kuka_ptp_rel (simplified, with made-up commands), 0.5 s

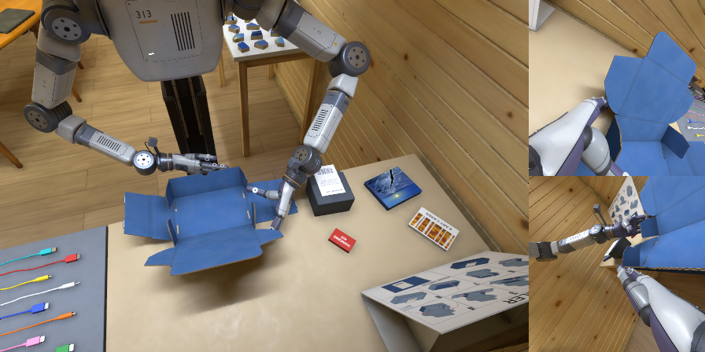R joints -8 36 -55 104 119 -31 -20, 190 48 861, -55 83 -11, 83 54 -14, 29, tips 55 104 74, 26 144 97, 5 153 102, -17 142 101, -40 123 85. L joints 42 55 -82 95 121 -12 26, 483 121 872, -16 -91 -38, -91 -1 41, 96, tips 15 28 114, 21 -122 114, 4 -123 115, -12 -123 111, -29 -119 90. Torso joints 794. Base. Camera 919 12 1646, -58 18 -80, 28 96 2

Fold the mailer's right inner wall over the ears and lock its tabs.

R: PTP_REL {A1 -0.04, A2 0.03, A3 0.05, A4 0.01, A5 0.06, A6 -0.05, A7 -0.06}
R: GRIP(29.1)
R: SET_ring({ring_x -0.8, ring_y 0.0, ring_z 0.0})
L: PTP_REL {A1 0.20, A2 -0.27, A3 -0.46, A4 0.17, A5 -0.73, A6 0.27, A7 1.17}
